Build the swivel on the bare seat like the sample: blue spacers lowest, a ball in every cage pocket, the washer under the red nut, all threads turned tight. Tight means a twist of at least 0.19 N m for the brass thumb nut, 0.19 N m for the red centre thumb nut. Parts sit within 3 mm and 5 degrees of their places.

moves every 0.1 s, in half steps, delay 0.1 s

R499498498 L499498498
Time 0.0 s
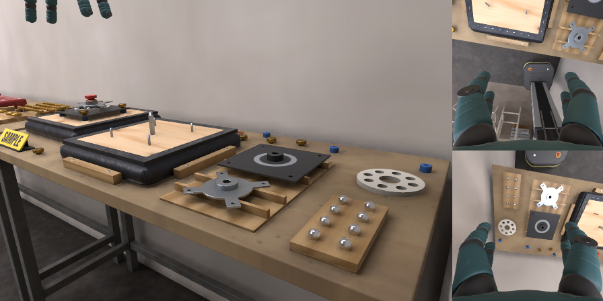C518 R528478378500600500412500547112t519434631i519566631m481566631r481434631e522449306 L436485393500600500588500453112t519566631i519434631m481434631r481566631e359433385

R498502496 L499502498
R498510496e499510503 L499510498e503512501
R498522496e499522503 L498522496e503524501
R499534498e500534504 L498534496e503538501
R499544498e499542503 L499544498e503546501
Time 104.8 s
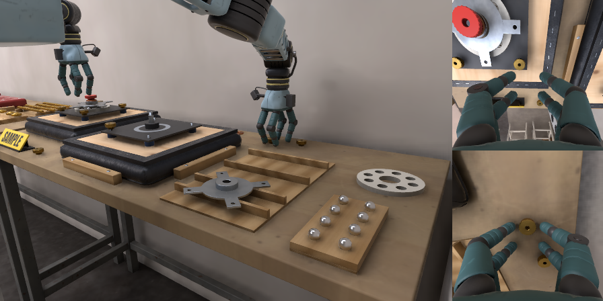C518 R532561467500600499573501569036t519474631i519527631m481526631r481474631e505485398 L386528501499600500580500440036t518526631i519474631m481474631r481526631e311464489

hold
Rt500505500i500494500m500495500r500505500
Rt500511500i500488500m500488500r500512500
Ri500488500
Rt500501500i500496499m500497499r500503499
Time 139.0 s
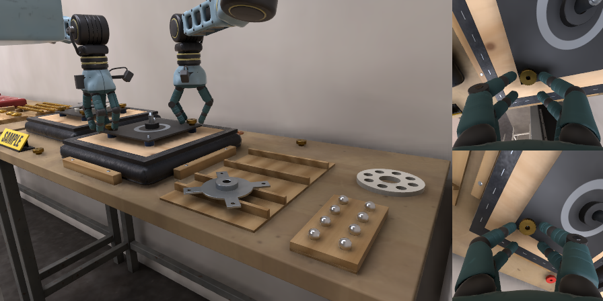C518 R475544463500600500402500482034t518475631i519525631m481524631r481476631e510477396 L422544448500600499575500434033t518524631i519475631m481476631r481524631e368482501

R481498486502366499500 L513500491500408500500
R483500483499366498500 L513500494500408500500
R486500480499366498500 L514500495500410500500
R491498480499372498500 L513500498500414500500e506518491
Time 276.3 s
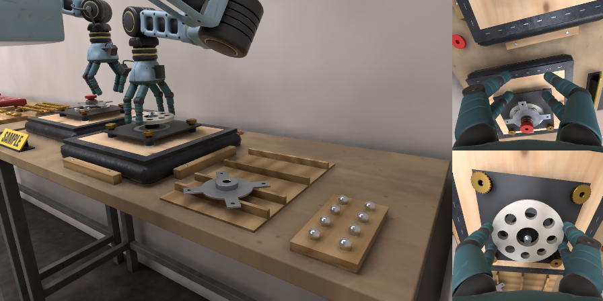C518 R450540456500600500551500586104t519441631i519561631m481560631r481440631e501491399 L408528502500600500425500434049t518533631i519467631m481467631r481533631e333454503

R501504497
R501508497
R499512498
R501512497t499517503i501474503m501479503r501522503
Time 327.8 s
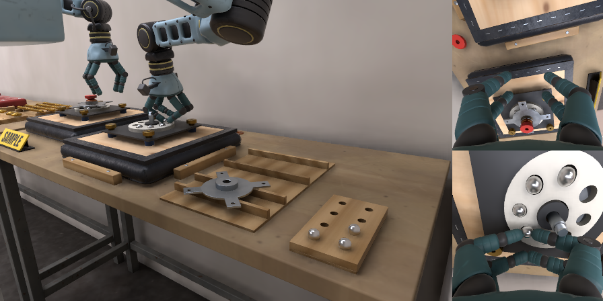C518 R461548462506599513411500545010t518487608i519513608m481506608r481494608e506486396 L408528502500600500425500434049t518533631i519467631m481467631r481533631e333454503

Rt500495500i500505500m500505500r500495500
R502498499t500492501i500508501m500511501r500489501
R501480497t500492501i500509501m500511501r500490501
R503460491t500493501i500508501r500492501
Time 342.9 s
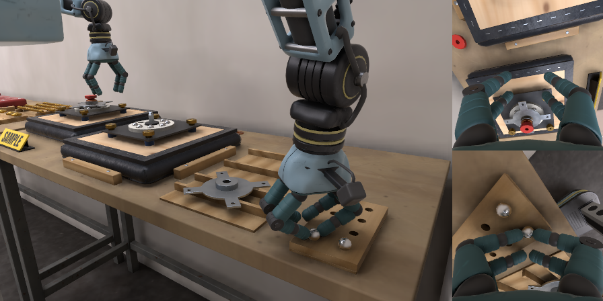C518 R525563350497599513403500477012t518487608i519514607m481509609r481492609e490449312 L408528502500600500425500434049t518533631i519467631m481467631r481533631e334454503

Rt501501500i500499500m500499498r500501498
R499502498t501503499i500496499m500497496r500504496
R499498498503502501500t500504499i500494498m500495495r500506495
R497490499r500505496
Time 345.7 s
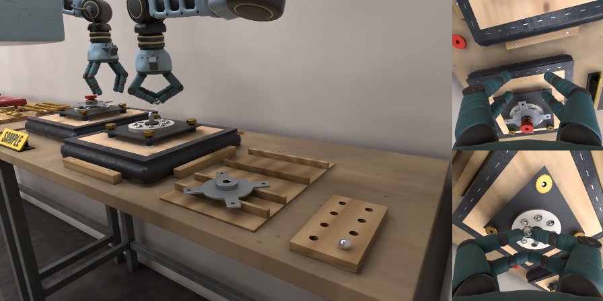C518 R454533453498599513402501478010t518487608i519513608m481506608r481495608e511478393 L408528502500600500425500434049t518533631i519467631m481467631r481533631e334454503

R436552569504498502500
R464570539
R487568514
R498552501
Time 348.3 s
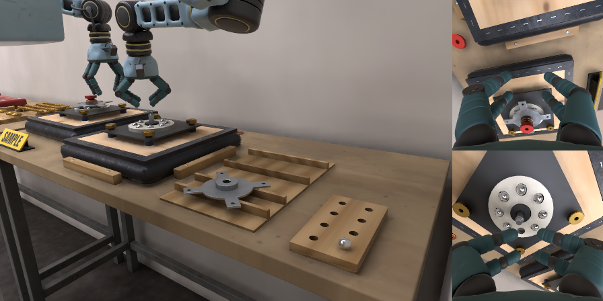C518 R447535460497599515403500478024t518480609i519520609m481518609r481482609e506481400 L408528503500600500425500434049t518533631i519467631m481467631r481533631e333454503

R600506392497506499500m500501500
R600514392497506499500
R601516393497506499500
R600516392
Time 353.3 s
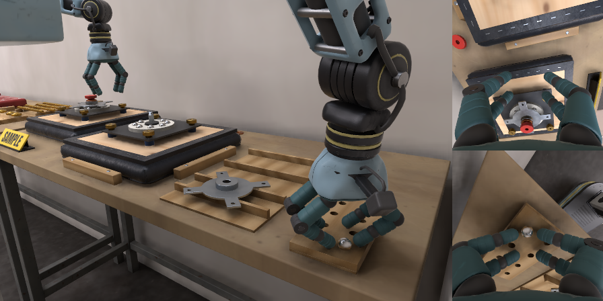C518 R534563344499599513400500494022t518481609i519519608m481519609r481481609e490452311 L408528502500600500425500434049t518533631i519467631m481467631r481533631e334454503

Rt500505500i500496500m500495500r500505500
Rt500505500i500495500m500495500r500505500
Rt500499500m500495500r500505500
R496502498i500501500m500495500r500505500
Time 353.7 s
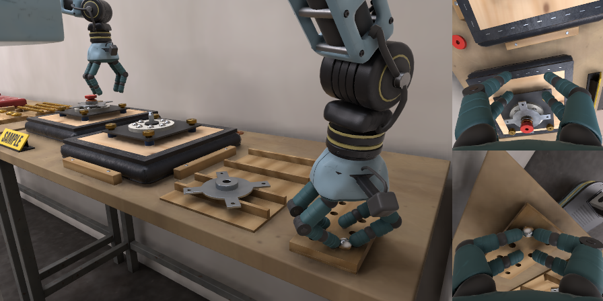C518 R534563344499599514400500494012t518486609i519515609m481513609r481487609e489452311 L408528502500600500425500434049t518533631i519467631m481467631r481533631e334454503

R497502499502500499500m500495500r500505500
R499502498m500495500r500505500
Rm500495500r500505500
Rt500501500i500498500m500499499r500501499
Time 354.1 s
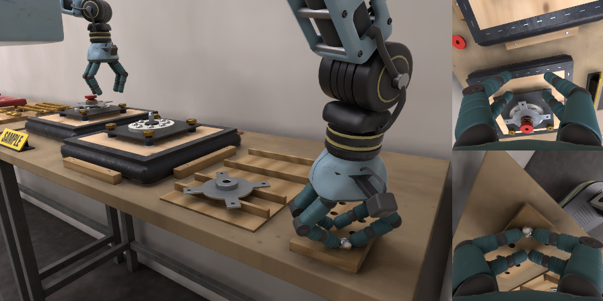C518 R534563344499599514400500494013t518485608i519515608m481508609r481493609e489452311 L408528502500600500425500434049t518533631i519467631m481467631r481533631e334454503

Rt500502499i500495498m500497496r500503496
Rt500504498i500493497m500495494r500505494
R499494498
R497486499t500504498i500494497
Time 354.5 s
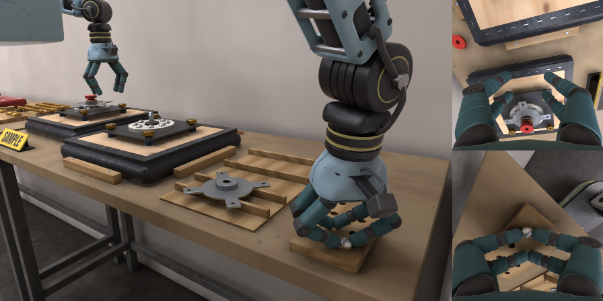C518 R534563344499599514400500494011t518486608i519513608m481506608r481494608e489452311 L408528502500600500425500434049t518533631i519467631m481467631r481533631e334454503

R493470505m500495497r500505497
R487458516
R468448544501496502500
R445446575501490502500
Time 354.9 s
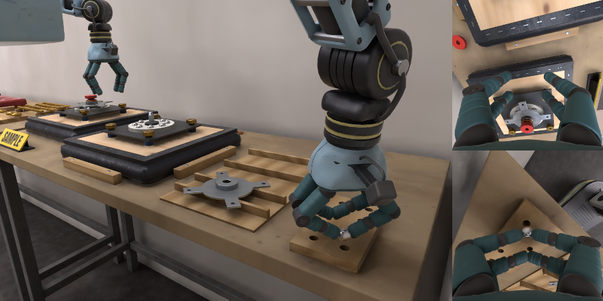C518 R532558346499599515400500494010t518487608i519513608m481506607r481494607e486449309 L408528502500600500425500434049t518533631i519467631m481467631r481533631e334454503

R427452602500484500500e492484498
R417462616500478500500e506496505
R415468622500472500500e524504513
R413472624501466502500e536518521
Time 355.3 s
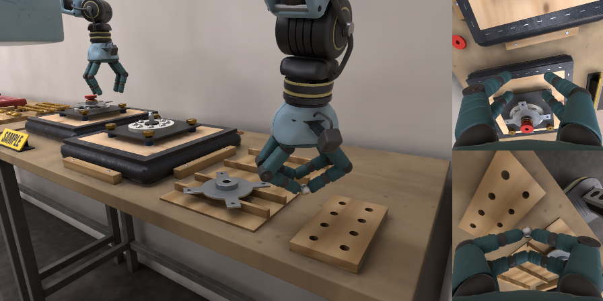C518 R522550362498599514401500486010t518487608i519513608m481506607r481494607e485447309 L408528502500600500425500434049t518533631i519467631m481467631r481533631e334454503

R414474625501466502500
R413474624501466502500
R413474624503466501500
R413474624503466501500
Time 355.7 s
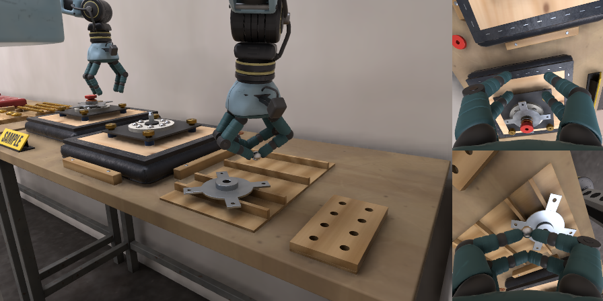C518 R506545385495599513406500465010t518487608i519513608m481506607r481494607e494451314 L408528502500600500425500434049t518533631i519467631m481467631r481533631e334455503

R413476624503466501500
R412476622500466500500
R409474621500466500500e574562631
R409474621501468502500
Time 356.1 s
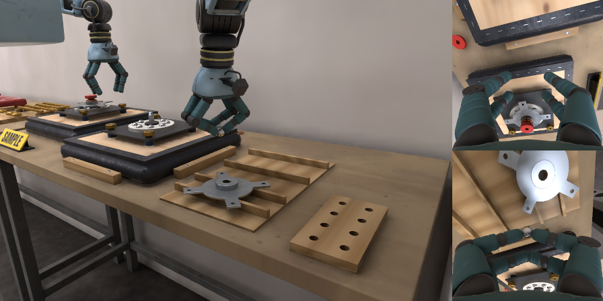C518 R490541407492599512416500446010t518487608i519513608m481506607r481494607e508461330 L408528502500600500425500434049t518533631i519467631m481467631r481533631e334454503

R408474620503468501500
R407474618503466501500
R406474617502466499500
R404474618500466500500e490520672
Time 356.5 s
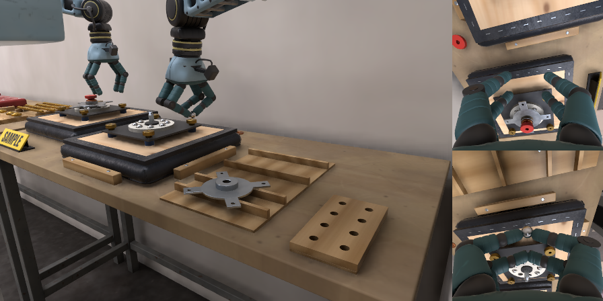C518 R474537430490599510429500430010t518487608i519513608m481506607r481494607e517472359 L408528502500600500425500434049t518533631i519467631m481467631r481533631e334454503

R404476618501466502500
R407480618503468501500
R408498617503472501500
R413518609503478501500
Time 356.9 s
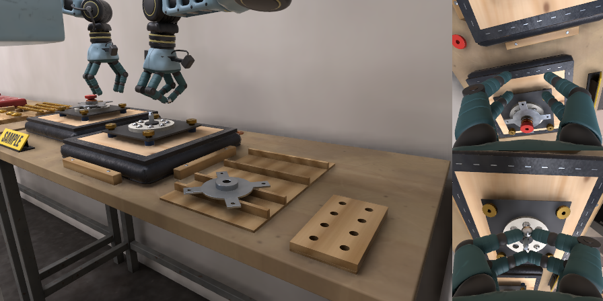C518 R457533451488599507445499416010t518487608i519513608m481506607r481494607e513475390 L408528502500600500425500434049t518533631i519467631m481467631r481533631e334454503

R435550582503486501500
R461572549
R485572520
R498558504
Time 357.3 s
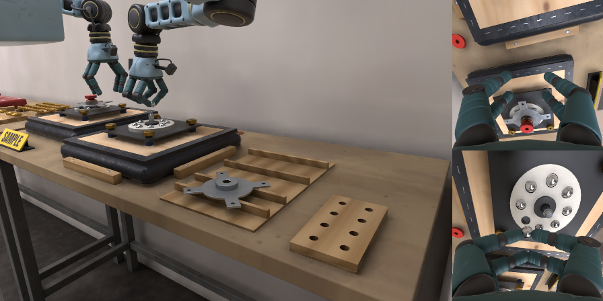C518 R444540468488599505455499411010t518487608i519513608m481506607r481494607e501479408 L408528503500600500425500434049t518533631i519467631m481467631r481533631e334454503

R503534498
hold
hold
hold
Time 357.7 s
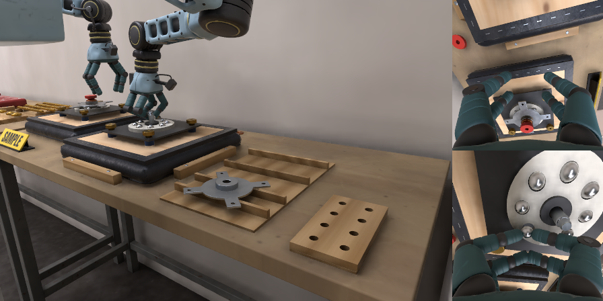C518 R443547469488599507455500411010t518487608i519513608m481506607r481494607e500483408 L408528502500600500425500434049t518533631i519467631m481467631r481533631e333454503

hold
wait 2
R502500496
R504500495
hold
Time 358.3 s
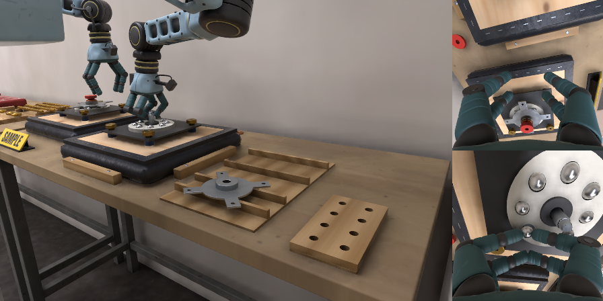C518 R444547469488599507455500411010t518487608i519513608m481506607r481494607e500483407 L408528503500600500425500434049t518533631i519467631m481467631r481533631e333454503

hold
hold
R498498497500498500500t500503499i500495497m500496497r500504497
R496498498t500501500i500498499m500499499r500501499
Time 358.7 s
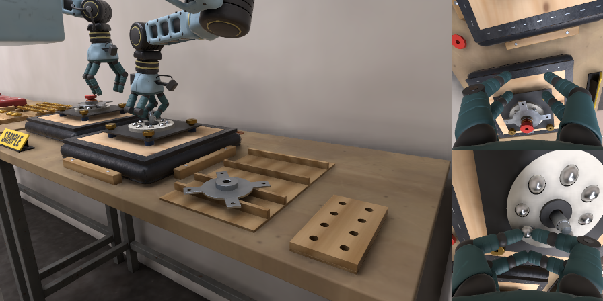C518 R444547468488599507455500411010t518487608i519513608m481506607r481494607e500483407 L408528502500600500425500434049t518533631i519467631m481467631r481533631e333454503

Rt500499500i500501500m500501500r500499500
Rt500497500i500503500m500503500r500497500
Rt500495500i500505500m500505500r500495500
R499496496t500487502i500513502m500517501r500483501
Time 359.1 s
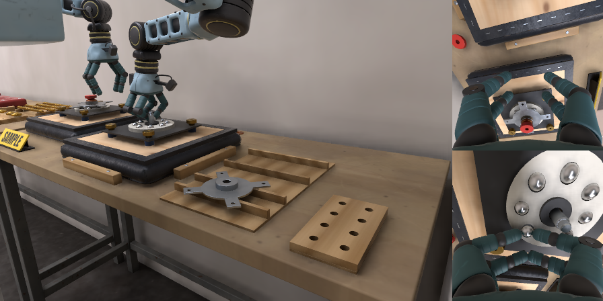C518 R443547469488599507455500411015t518484608i519515608m481509608r481492608e500483407 L408528503500600500425500434049t518533631i519467631m481467631r481533631e333454503

R499480496t500491501i500510501m500516502r500483502
R504456495
R514424485t500499500i500503500m500507501
R528404471499498498500
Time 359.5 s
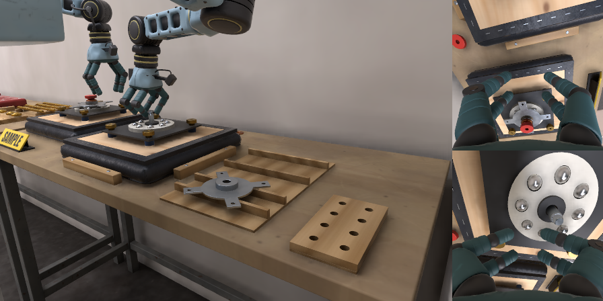C518 R444542468488599507455501411034t518475609i519525609m481523609r481477609e501482407 L408528503500600500425500434049t518533631i519467631m481467631r481533631e333454503

R553418439498496497500
R578448412497494495500e560464417
R594486393497492495500e562472389
R600512387494492495500
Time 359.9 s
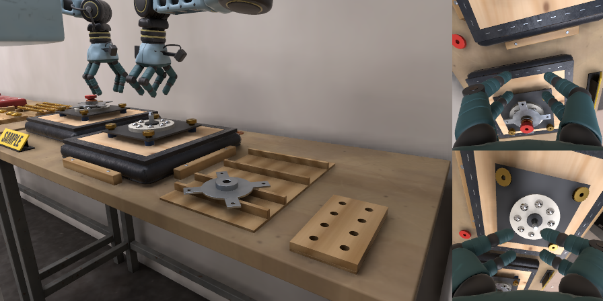C518 R454529457490599506457501410034t518475610i519525609m481525610r481475610e509475399 L408528503500600500425500434049t518533631i519467631m481467631r481533631e333454503

R599526383494492495500
R596530382495492493500
R591530379495492493500
R587530376495492493500
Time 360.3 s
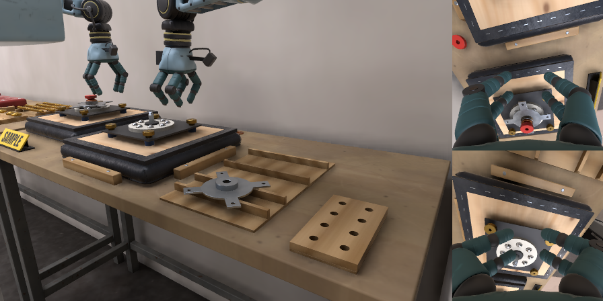C518 R472534436493600504462501407034t518475610i519525609m481525610r481475610e517472374 L408528502500600500425500434049t518533631i519467631m481467631r481533631e333454502

R582530373495492493500
R578530370495492493500
R573530367495492493500
R569532364497492495500
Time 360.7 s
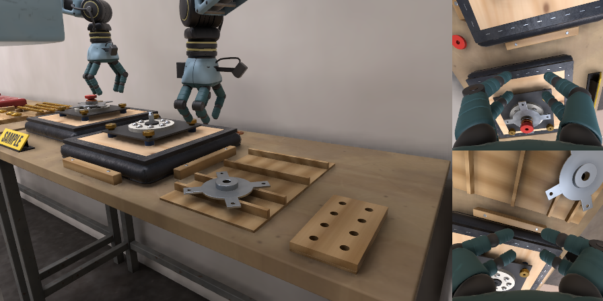C518 R487539414496600502467501406034t518475610i519525609m481525610r481475610e515467346 L408528502500600500425500434049t518533631i519467631m481467631r481533631e333454503

R563536366497492495500
R555542372497494495500
R536552394497496495500
R516560425
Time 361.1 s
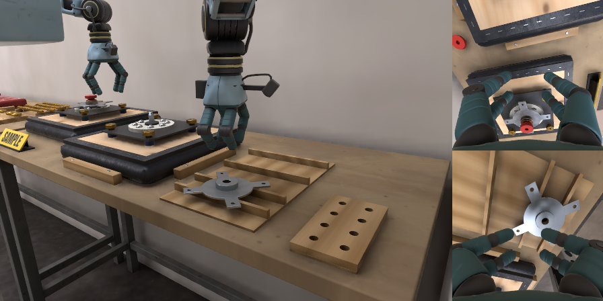C518 R499546390498600501471500404034t518475610i519525609m481525610r481475610e503458323 L408528502500600500425500434049t518533631i519467631m481467631r481533631e334454503

R497556461
R484544487
R486524500
hold
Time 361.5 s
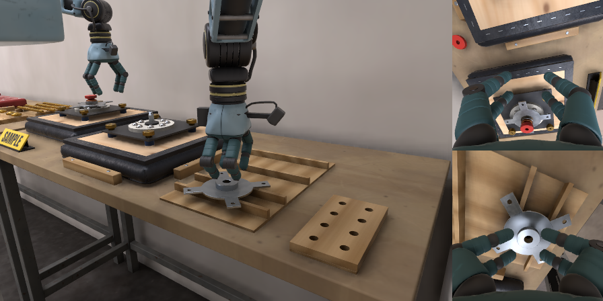C518 R499556383499600500471500404034t518475610i519525609m481525610r481475610e501456321 L408528502500600500425500434049t518533631i519467631m481467631r481533631e334454503

hold
hold
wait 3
R497500499
R496500501
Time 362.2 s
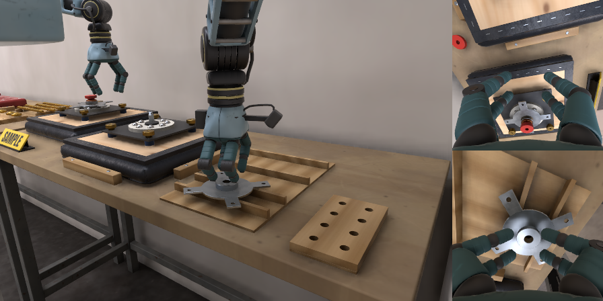C518 R498557383499600500471500404034t518475610i519525609m481525610r481475610e502457321 L408528502500600500425500434049t518533631i519467631m481467631r481533631e334454503

hold
hold
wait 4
R499502496
R498506494502500499500
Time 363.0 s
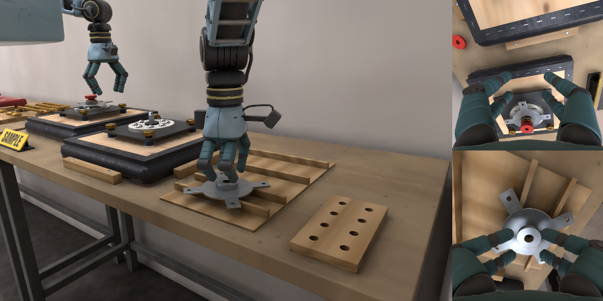C518 R498557384499600500471500404034t518475610i519525609m481525610r481475610e502457322 L408528502500600500425500434049t518533631i519467631m481467631r481533631e334454503

R498514494
R498522497
R499522498
R500516500
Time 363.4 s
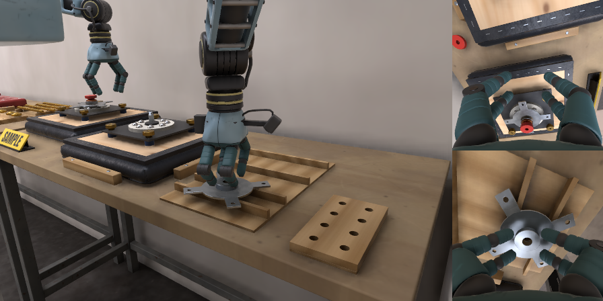C518 R498559383500600500471500404034t518475610i519525609m481525610r481475610e502457322 L408528502500600500425500434049t518533631i519467631m481467631r481533631e334454503

hold
hold
hold
Rt500511500i500488500m500489500r500511500
R499500498
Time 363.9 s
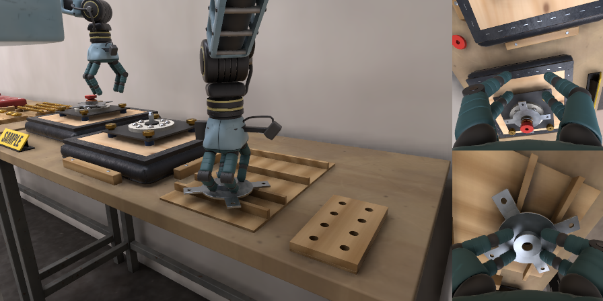C518 R498561383500600500471500404034t518475610i519525609m481525610r481475610e503458323 L408528502500600500425500434049t518533631i519467631m481467631r481533631e334454503

Rt500511499i500488499m500488499r500512499
Rt500503497i500495496m500495496r500506496
Rt500505494i500492492m500490491r500510491
Rt500507492i500489489m500487488r500513488
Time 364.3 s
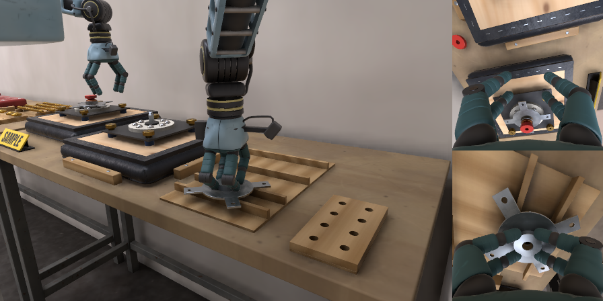C518 R498561383500600500471500404015t518484610i519516610m481517610r481483610e503458323 L408528502500600500425500434049t518533631i519467631m481467631r481533631e334454503

Rt500505495i500492493m500490492r500510492
R497496499499500498500t500504497i500493495m500491494r500509494
R496488501
R497472502
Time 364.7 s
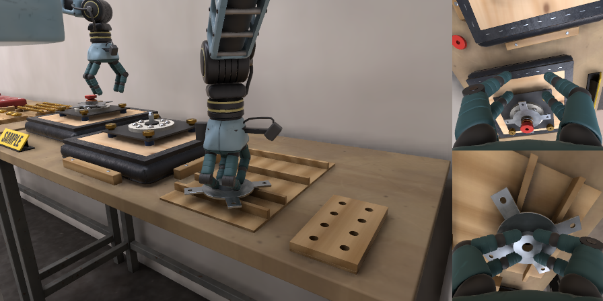C518 R498561383500600500471500404013t518485607i519515607m481516608r481484608e503458323 L408528502500600500425500434049t518533631i519467631m481467631r481533631e334454503

R491452518500498500500t500504498
R480438545500492500500
R467434579500484500500i500492494r500510493
R458440604500476500500t500505496i500490493m500489492r500511491
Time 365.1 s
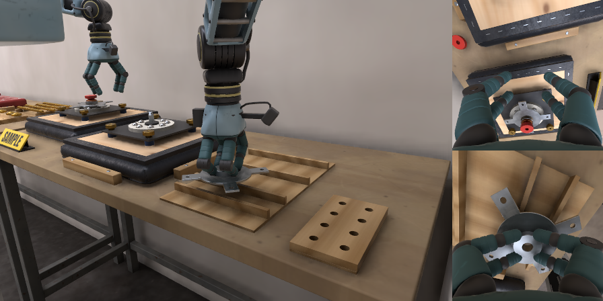C518 R497554386500600500473500404013t519485607i519515607m481516608r481484608e503457323 L408528502500600500425500434049t518533631i519467631m481467631r481533631e334454503

R453450618500470500500t500506495i500489492m500487490r500513490
R447458624500466500500t500507495i500488491e559548624
R441462621500464500500
R434462619502464499500
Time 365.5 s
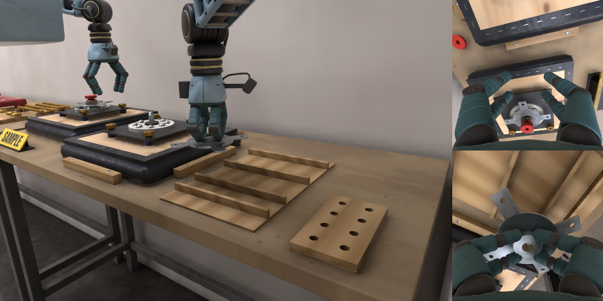C518 R489545407500600500490500400013t519485607i519514607m481516607r481484608e512466338 L408528502500600500425500434049t518533631i519467631m481467631r481533631e334454503

R425462613500464500500
R417462609501464502500
R411462603501462502500
R407460598503460501500
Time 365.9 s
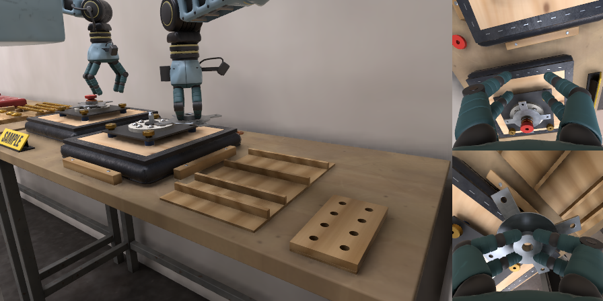C518 R476539428501600499513499401013t519485607i519514607m481515607r481484608e518472366 L408528502500600500425500434049t518533631i519467631m481467631r481533631e334454503

R405460595503458501500
R404464593503460501500
R414480584501466502500
R433504568501478502500
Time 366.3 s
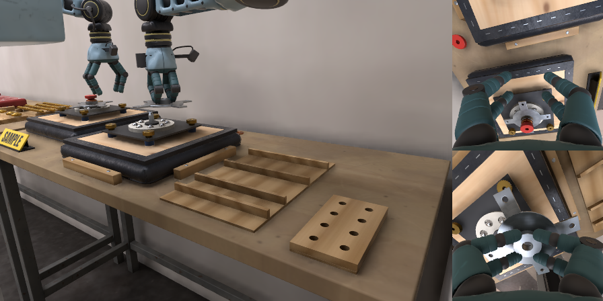C518 R459532446501600499538499407013t519485607i519514607m481515607r481484608e512473392 L408528502500600500425500434049t518533631i519467631m481467631r481533631e334454503

R456524545e466510553
R480532521503496501500e481508525
R495528503
hold
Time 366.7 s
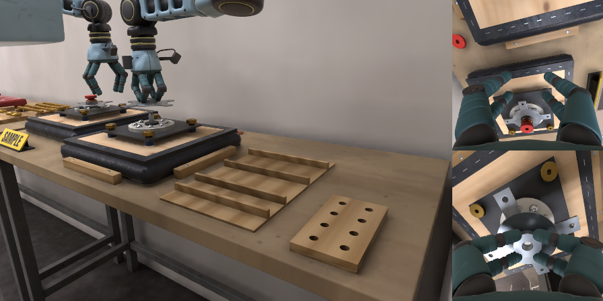C518 R450535456501600499547499412013t519485607i519514607m481515607r481484608e505475405 L408528503500600500425500434049t518533631i519467631m481467631r481533631e333454503

hold
hold
hold
hold
hold
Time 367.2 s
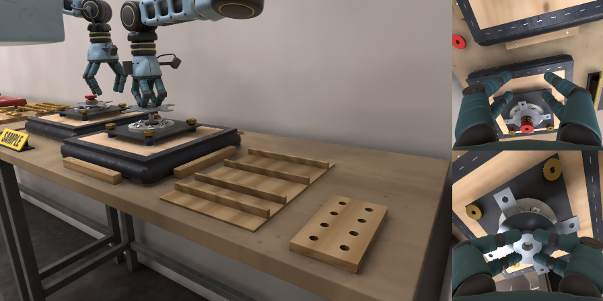C518 R450537456501600500547500412013t519485607i519514607m481515607r481484608e505475404 L408528503500600500425500434049t518533631i519467631m481467631r481533631e333454502

R502498496
Rt500506496r500514489
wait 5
R501496497502498499500
R501496497503496498500
